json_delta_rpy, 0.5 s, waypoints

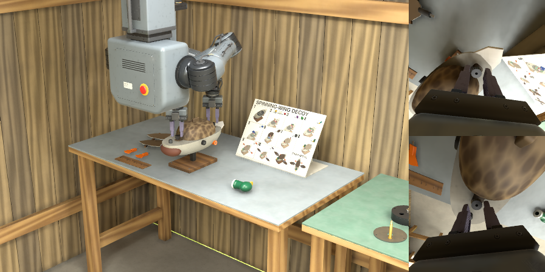R 259 116 986, 0 0 -100, 58 -82 0, 32. L 515 121 987, 0 0 -100, 59 -81 0, 32. Base. Camera -1675 -1798 1941, 70 63 -34, 67 -75 -1

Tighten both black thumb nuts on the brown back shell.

{"right": {"position": {"x": -0.5, "y": -0.6, "z": -8.8}, "grip": 0.00}, "left": {"position": {"x": -0.3, "y": -0.3, "z": -7.4}, "rotation": {"roll": 0.0, "pitch": 0.0, "yaw": 0.1}, "grip": 0.00}, "base": {"forward": 0.1, "left": 0.0, "turn_left": 0.0}}
